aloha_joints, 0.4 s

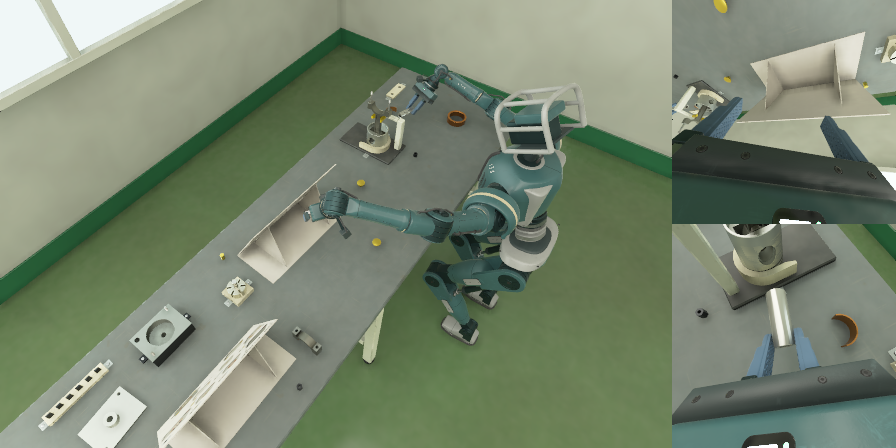R joints 62 43 -36 66 -91 86 -61, 611 -290 96, 29 59 -76, 94 -33 10, 28. L joints -26 126 22 38 -33 95 119, 466 578 342, 43 -31 -85, 58 82 0, 110. Torso joints 279. Base. Camera -46 1217 1409, 35 -47 -81, -82 -58 -1
[-0.453, 2.190, 0.376, 0.671, -0.581, 1.654, 2.069, 1.00, 1.089, 0.746, -0.623, 1.153, -1.593, 1.502, -1.062, 0.26, 0.279, 0.000, 0.000, 0.000]

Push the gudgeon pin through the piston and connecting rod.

[-0.450, 2.189, 0.375, 0.673, -0.581, 1.654, 2.070, 1.00, 1.160, 0.610, -0.663, 1.012, -1.618, 1.462, -1.386, 0.17, 0.279, 0.000, 0.000, 0.000]
